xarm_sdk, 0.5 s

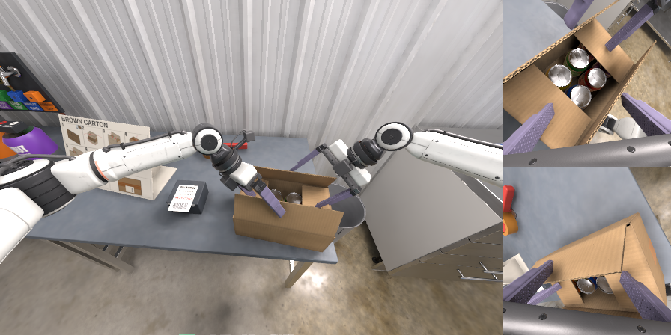R 489 -180 926, 10 54 -84, -70 -56 -45, 128. L 431 -39 924, -10 -54 -84, -71 -55 44, 128. Base. Head 0 46. Camera 151 0 1363, 70 0 -72, 0 -100 0
right.set_servo_cartesian([488.7, -179.8, 926.3, -151.9, 18.6, -41.8])
right.set_gripper_position(850)
left.set_servo_cartesian([430.8, -39.3, 923.5, 152.2, -18.6, -42.3])
left.set_gripper_position(849)
base.move(0.0, 0.0, 0.0)
head.move(-0.1, 45.7)

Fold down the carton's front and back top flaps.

right.set_servo_cartesian([472.5, -189.4, 943.4, -168.0, 13.5, -33.9])
left.set_servo_cartesian([448.6, -27.4, 943.2, 168.0, -13.3, -33.6])
left.set_gripper_position(848)
